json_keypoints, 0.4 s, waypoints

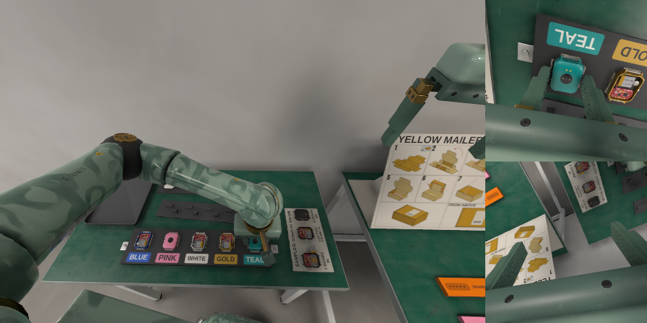R 410 -212 399, 0 0 -100, 0 100 0, 110. L 346 25 36, 0 0 -100, -19 98 0, 42. Base. Camera 147 17 583, 66 15 -74, 22 -98 0
{"right": {"points": [410.4, -212.0, 519.2, 410.3, -277.0, 399.2, 410.3, -147.0, 399.2]}, "left": {"points": [345.4, 25.7, 156.0, 339.9, 55.8, 35.9, 351.8, -5.2, 36.1]}, "base": [0.0, 0.0, 0.000]}

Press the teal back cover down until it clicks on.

{"right": {"points": [410.2, -212.8, 519.8, 410.1, -277.8, 399.8, 410.1, -147.8, 399.8]}, "left": {"points": [345.6, 24.7, 166.0, 339.6, 55.8, 46.2, 352.1, -5.1, 45.9]}, "base": [-0.3, 0.2, 0.001]}
